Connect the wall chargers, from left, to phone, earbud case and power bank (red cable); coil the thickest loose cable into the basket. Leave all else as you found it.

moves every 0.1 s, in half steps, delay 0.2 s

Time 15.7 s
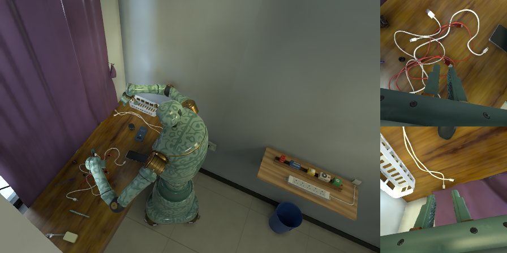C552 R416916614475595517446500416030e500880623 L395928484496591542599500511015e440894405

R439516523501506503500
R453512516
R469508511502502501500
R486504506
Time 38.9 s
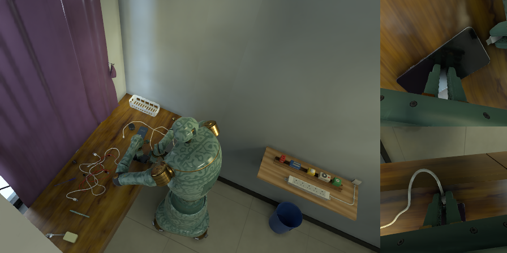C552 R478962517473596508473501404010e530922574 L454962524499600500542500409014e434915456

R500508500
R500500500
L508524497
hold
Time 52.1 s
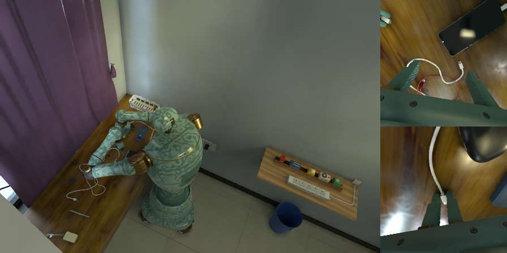C552 R421963568504597476599500514010e491912584 L425939526512599506548500412085e392900457

R503500499500500500497
hold
hold
hold
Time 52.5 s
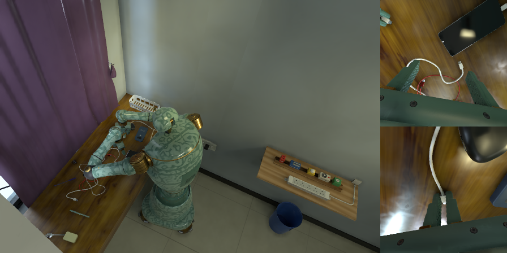C552 R421963568503597476599500514010e492913584 L425939526512599506548500412085e392900457

R500500500500500500495
hold
hold
R501488503
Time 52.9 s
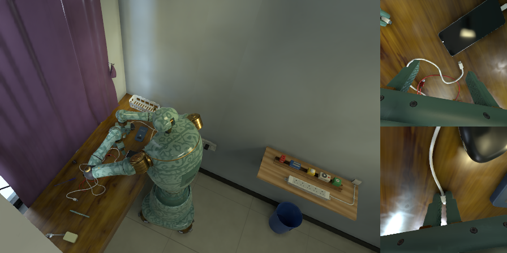C552 R421963568503597476599500514010e491912584 L425939526512599506548500412085e392900457

R501472507
R503452515500502500500
R503438524500504500500
R508430542500512500500
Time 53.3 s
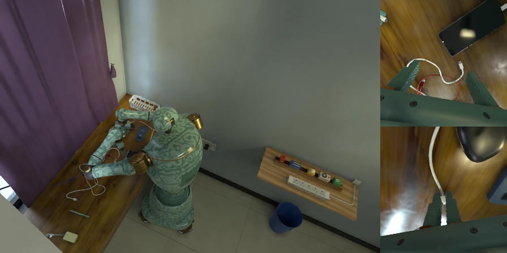C552 R421958570503597476599500513010e492911586 L425939526512599506548500412085e392900457

R512430560498524499500
R518434579498534499500 L501498512501500498500
R521444590500542500500 L497498528503502495500
R528460593500546500500 L494498555505504489500
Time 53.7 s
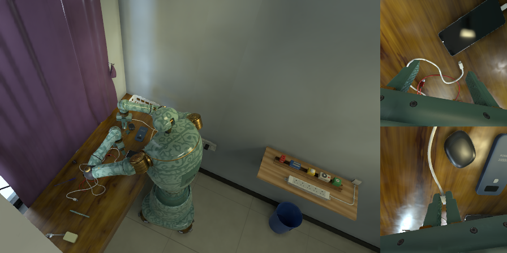C552 R423943583499597476600501497010e495904596 L425939527512599506548500412085e392900458

R533474593498546499500 L492496581507504486500
R537486589498544499500 L489494600511506483500
R537496582500542500500 L488494611513506480500
R530500560500534500500 L488494611513506480500
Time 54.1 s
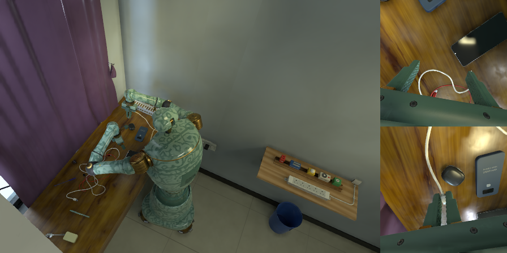C552 R431937605490597477591500460010e505901607 L423939546525596511544499410085e393903469

R518498539500522500500 L488494611512506481500e531518588
R509500518 L492502604511504483500
L500512597509502487500
L509524583506502492500
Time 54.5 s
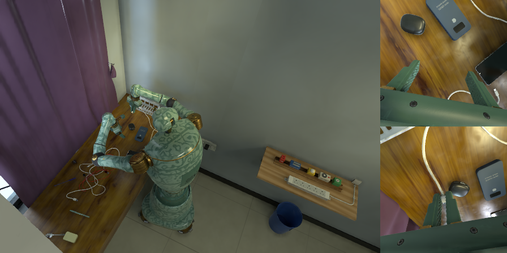C552 R434937613487597479585500448010e510901611 L420938566538591516540499408085e400907488

R501498498 L516532569
R501498498500502500500 L519538559
L520538553
R501498498500500500500 L516530540
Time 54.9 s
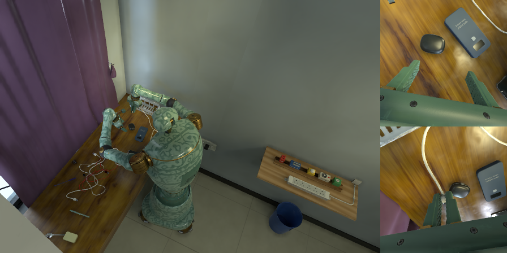C552 R434937613487597479585500447010e511901611 L423945582542589517539499408085e408908502

L510520525
L505508512
hold
hold
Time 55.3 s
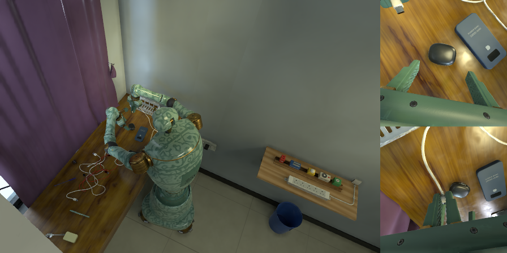C552 R434937613487597479585500447010e511901611 L426950589542589518539500408085e413908508

hold
hold
hold
hold
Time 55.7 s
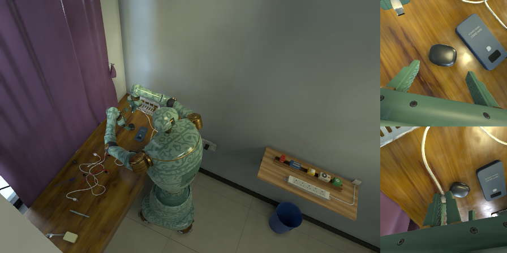C552 R434937613487597479585500447010e511901611 L426950589542589518539500408085e413909508

hold
R503498499 L505506503500498500500
L511514505
R501500498 L518524509500496500500
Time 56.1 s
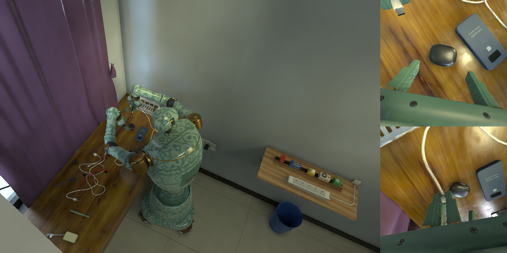C552 R434937612487597479585500447010e511901611 L426950589541589518540500408085e413909508

L522530509500494500500
L526532511
L523530512502496501500
L520524510502496501500
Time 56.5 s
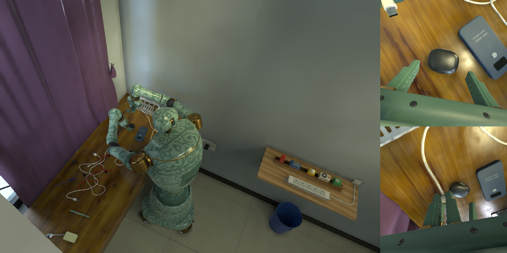C552 R434937612487597479585500447010e511901611 L430957591541589519543500409085e417912509

L514516507500496500500
L507508504
hold
L501500498
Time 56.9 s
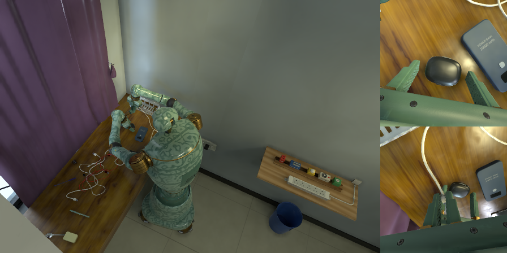C552 R434937612487597479585500447010e511901611 L433961593541589520545500411085e419913510

hold
hold
hold
L501500498
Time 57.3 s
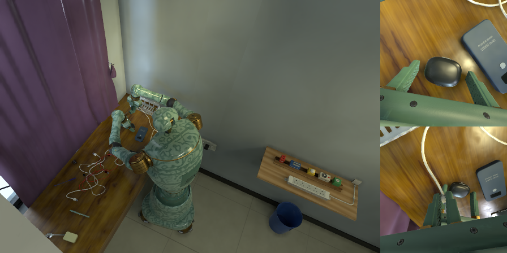C552 R434937612487597479585500447010e511901611 L433961593540589520545500411085e419914510

L501502498
L500506500
L500506500
L503506499
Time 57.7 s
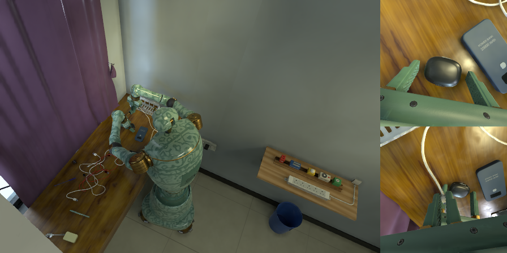C552 R434937612487597479585500447010e511901611 L433962593540589520545500411085e419914510

L503506499
L500506500
L500506500
L500498500
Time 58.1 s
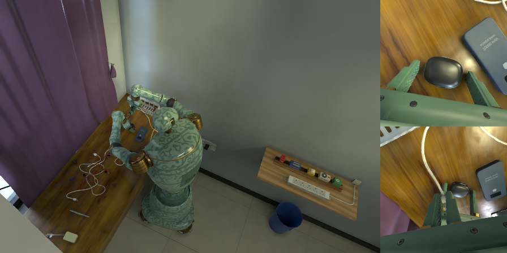C552 R434937612487597479585500447010e511901611 L433963593541589520545500411085e420914510

hold
hold
hold
hold
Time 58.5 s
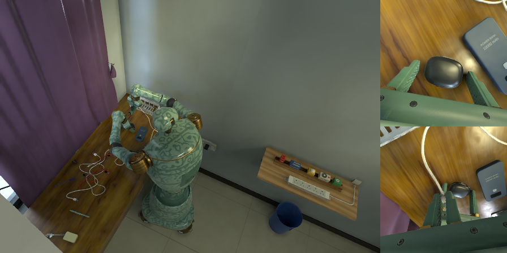C552 R434937612487597479585500447010e511901611 L433963593540589520545500411085e420914510

hold
L501500498500500500460
L501500498500500500460
L501500498500500500460
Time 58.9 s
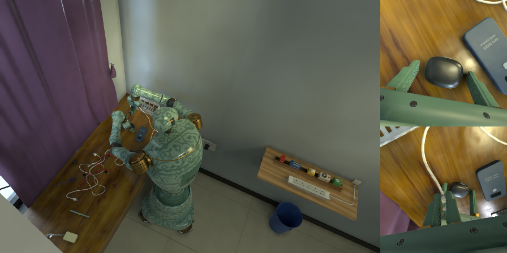C552 R434937612487597479585500447010e511901611 L433963593540589520545500411063e420914510

L501498498500500500490
L500498500500500500490
L500498500500500500490
hold
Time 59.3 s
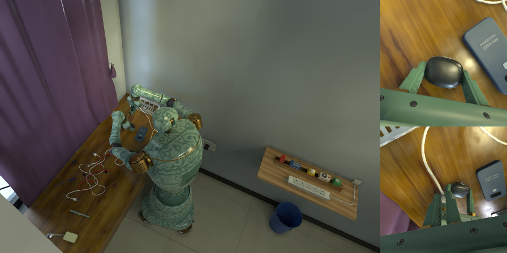C552 R434937612487597479585500447010e511901611 L433963593540589520545500411062e420914510

hold
hold
hold
R494504486500504500500 L501490498
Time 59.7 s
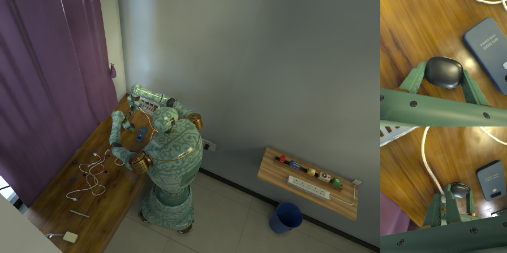C552 R434937612487597479585500447010e511901611 L433963593540589520545500411062e420914510

R486510470500506500500 L501480498500498500500
R476518451500510500500 L497470489500492500500
R468524439500512500500 L490466475500482500500
R467532438502510501500 L484474453501466498500
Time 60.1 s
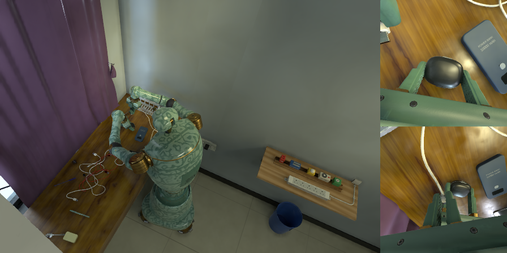C552 R431940607486597480582500443010e509902609 L433959592540589521547500412062e418914509

R468536448501508503500 L478488437501454498500
R474538459 L478502437499454497500
R478534468 L483512451499462497500
R484526478 L490522470498476499500
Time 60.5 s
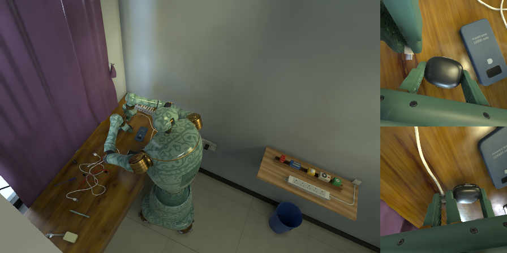C552 R424947595485597481579500438010e504907603 L429956581532589533572501430062e409919491

R491518486 L496526487500490500500
R496508494 L499522497
R499500497 L500516500
hold
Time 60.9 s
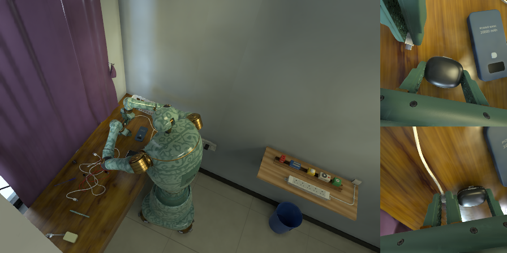C552 R422952592485597481579500438010e502909600 L427962577528589536579500438062e409922485

hold
hold
L501502498
L501508498
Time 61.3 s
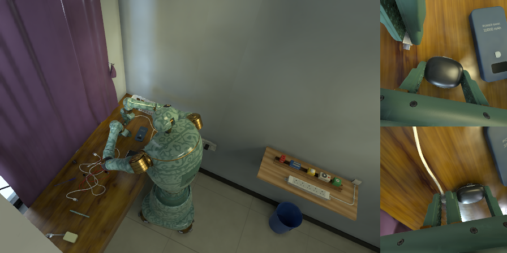C552 R422952592485597481579500439010e502909600 L427962577528589536579500438062e410923485

L501512498
L500514500
L501516498
L501518498
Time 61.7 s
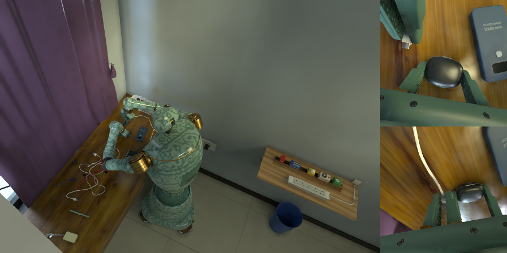C552 R422951592484597481579501439010e502909600 L427963577528589537579500438062e410923485

L501520498
hold
hold
R508504497
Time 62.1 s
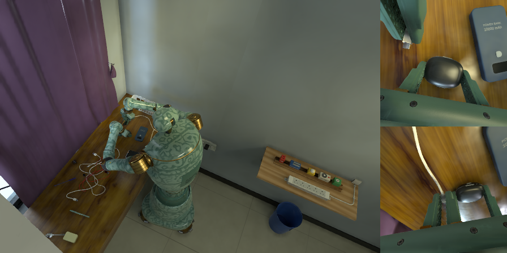C552 R422951592484597481579501438010e502909600 L427963577529588537579500438062e410923485

R521508495
R536512491
R545514487499502497500
R548516486
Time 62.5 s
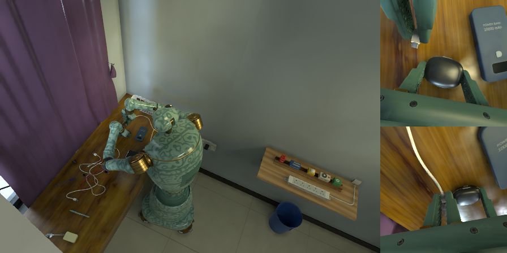C552 R426953590484597481579501438010e506911602 L427963577529588537579500438062e410923485

R543518486
R531524489
R516526490
R503526490
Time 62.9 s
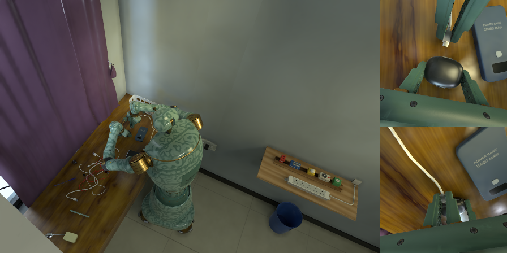C552 R435957588485597481578500437010e515916604 L427963577529588537579500438062e410923485

R494522490
R491514491
R494506495500502500500
R496502498
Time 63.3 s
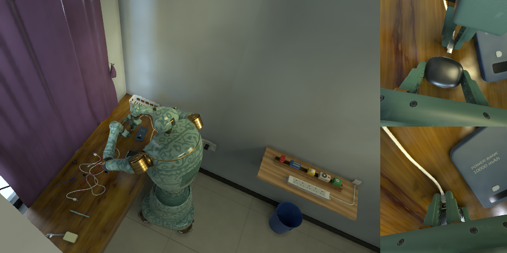C552 R435962585485597481578500438010e515918602 L427963577529588537579500438062e410923485

hold
hold
hold
hold
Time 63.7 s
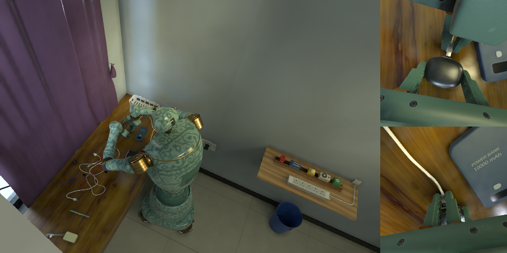C552 R435962585485597481578500437010e514918602 L427963577529588537579500438062e410923485

R499502502
R498502504
hold
hold
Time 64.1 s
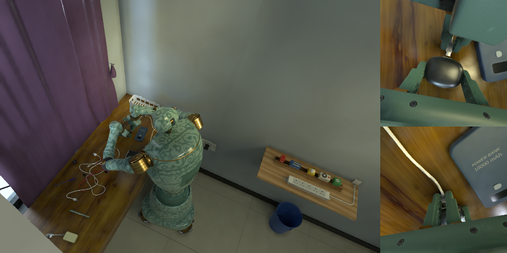C552 R435962585485597481578500437010e514918602 L427963577529588537579500438062e410923485

hold
R498500499
R496500494
R495500488
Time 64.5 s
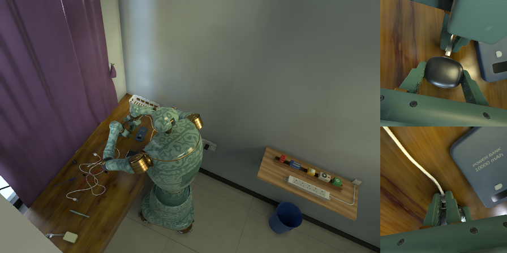C552 R434962585485597481578500437010e514918602 L427963577529588537579500438062e410923485

R490500488
R489500486
R491500486
R491500486
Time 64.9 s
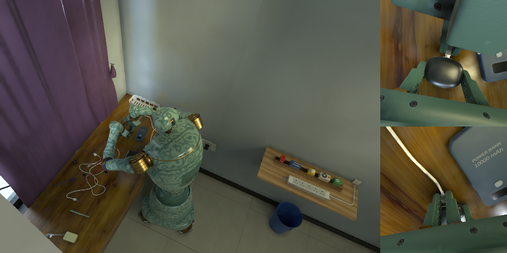C552 R434962584486597482577500437010e513918601 L427963577529588537579500438062e410923485

hold
R491500486
hold
R489500486
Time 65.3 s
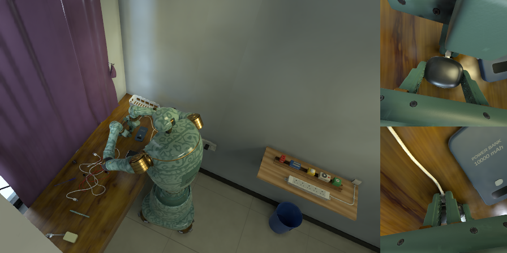C552 R433962583486598483577500437010e512918601 L427963577529588537579500438062e410923485

hold
R489500486
hold
hold
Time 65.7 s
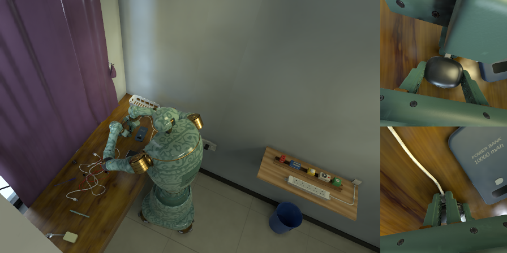C552 R433962583486598483577500437010e512918601 L427963577529588537579500439062e410923485

hold
R496500491
R496500494
R498500495
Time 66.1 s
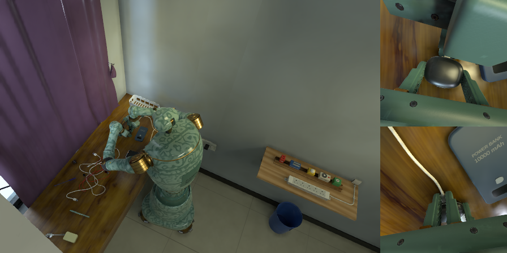C552 R433962583486597483577500437010e512918601 L427963577529588537579500439062e410923485

R499500497497498501512 L501522498496500503515
hold
hold
hold
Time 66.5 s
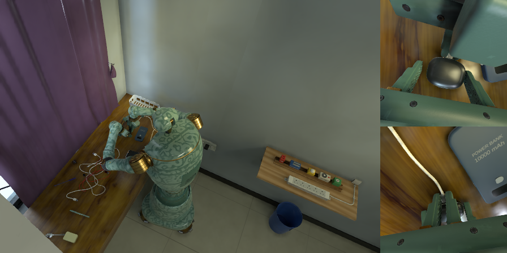C552 R432962582486597482578500437022e512918601 L426963577528588537579500439076e410923485

hold
hold
hold
hold
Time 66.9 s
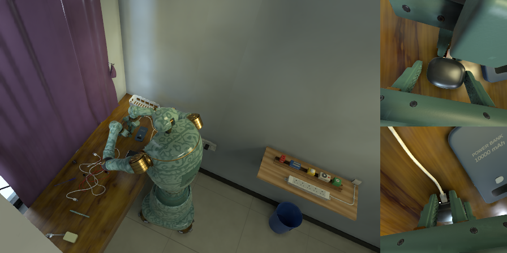C552 R433962582485597481578500437022e512918601 L426963577528589537579500439076e410923485

R503500499
hold
hold
hold
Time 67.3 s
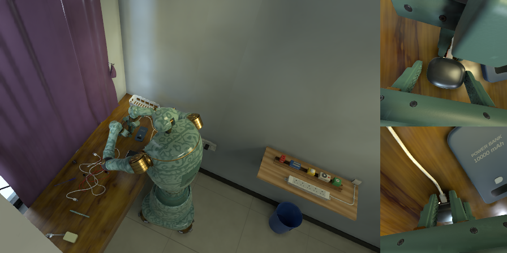C552 R433962582485597481578500437022e512918601 L426963577528589537579500439076e410923485

R500490500 L506514496
R500478500 L505502496
R504460502 L501482494
R509446500503498499500 L495458493500500500500
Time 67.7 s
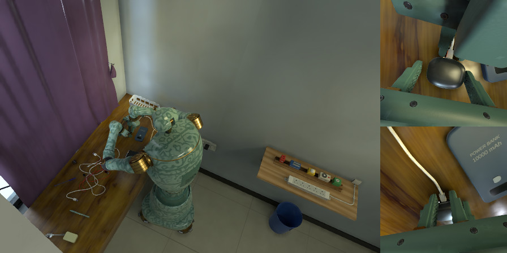C552 R433960582485597481578500437022e512917602 L426963577528589536579500439078e410923485

R521444495508490493500 L486444479499492502500
R533454488513482489500 L477450461496482503500
R534472486515480488500 L466466435490468506500
R527488487514482489500 L460482412485456508460
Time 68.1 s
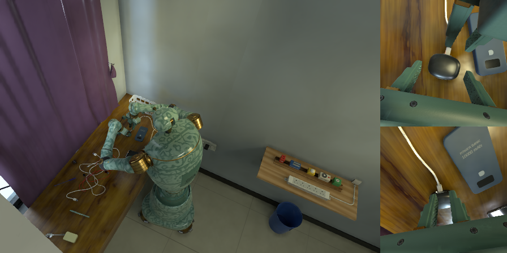C552 R437949581490599486582500443022e511910606 L423953572524590537583501444077e405918482

R516496490 L454492398483446507460
L450498391479442505460
R503500499501500498500 L450498387479440502473e479470417
L451498385479440502500
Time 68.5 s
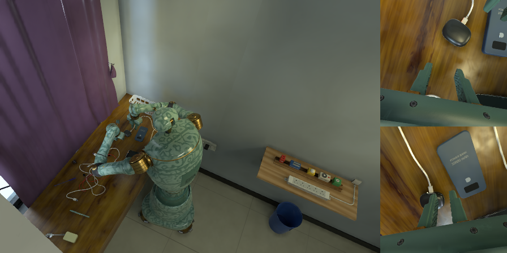C552 R441947580495600492586500450022e510907608 L413950549504595530599501484020e398912465

L453500386478440500500
L455498387479440496500
R500500500 L456498385479440493500
L457498383479440493500
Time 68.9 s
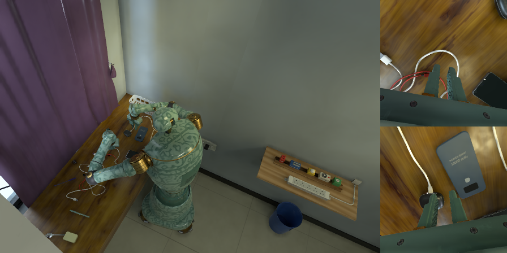C552 R441947580496600492586500450022e510907608 L404949527495598518597501524014e395904447

L458496389481442493500
L464496400485448490500
L472498423487460491500
L482500448492472494500
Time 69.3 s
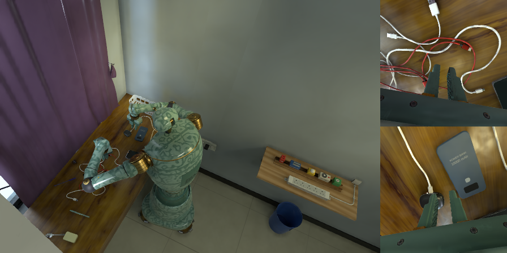C552 R441947580496600492586500450022e510907607 L395949504496600503579501561014e396893430

L490500475495486497500
L497498492
hold
hold
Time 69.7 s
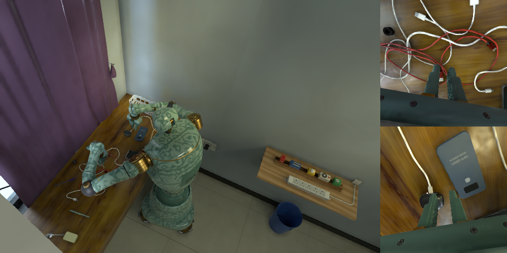C552 R441947580496600492586500450022e510907607 L393949497499600499571502571014e398889426

hold
hold
hold
R501498498
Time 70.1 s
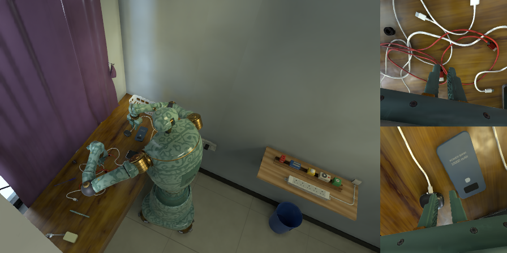C552 R441947580496600492586500450022e510907607 L392949497499600498571502571014e398889426

hold
hold
R501500498
hold
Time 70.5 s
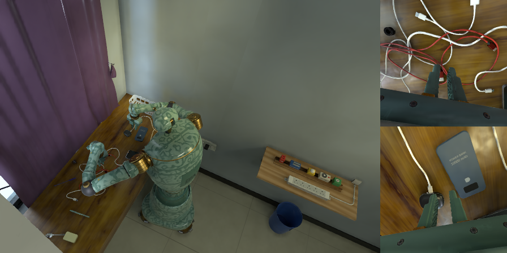C552 R441947579496600492586500450022e510907607 L392949497499600498571502571014e398889426

L500504500500502500500
L497512501500506500500
L495522502500510500500
L493530501500516500500
